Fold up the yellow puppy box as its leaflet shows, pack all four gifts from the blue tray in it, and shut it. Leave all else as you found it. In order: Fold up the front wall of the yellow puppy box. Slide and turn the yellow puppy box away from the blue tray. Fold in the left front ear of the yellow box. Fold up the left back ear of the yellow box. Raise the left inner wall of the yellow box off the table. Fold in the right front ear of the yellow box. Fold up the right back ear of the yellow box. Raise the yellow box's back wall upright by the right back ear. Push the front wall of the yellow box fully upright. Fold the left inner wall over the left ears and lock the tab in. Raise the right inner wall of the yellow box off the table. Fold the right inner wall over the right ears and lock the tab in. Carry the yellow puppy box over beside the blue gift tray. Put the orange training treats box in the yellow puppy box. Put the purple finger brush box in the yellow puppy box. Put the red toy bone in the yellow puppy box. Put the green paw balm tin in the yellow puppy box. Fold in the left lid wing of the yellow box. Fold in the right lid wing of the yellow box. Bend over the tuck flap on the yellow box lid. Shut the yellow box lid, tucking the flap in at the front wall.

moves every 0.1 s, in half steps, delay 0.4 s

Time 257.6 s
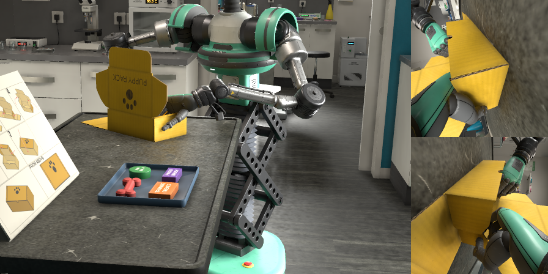C514 R426611751451562438578499437000t517537606i519551608m507545563r490543556l478542551e409564875 L465610718445553435577501436008t514469625i519447626m504446625r487446623l472450609e587596758

Lt501500500r500493500
Lt501497500l500493500
Li501499500
L502536498
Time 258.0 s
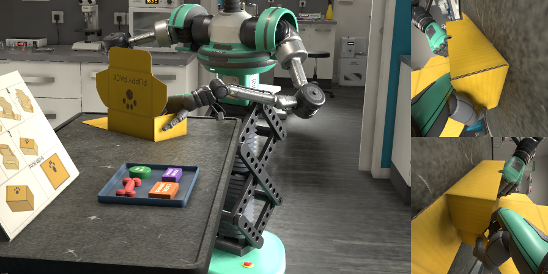C514 R426611751451562438578499437000t517537606i519551608m507545563r490543556l478542551e409564875 L466610718446553435577501436019t514473624i519440625m504439625r488440622l472442609e587596758

L502538498487504510500
L502540498
L502540498487502510500
hold
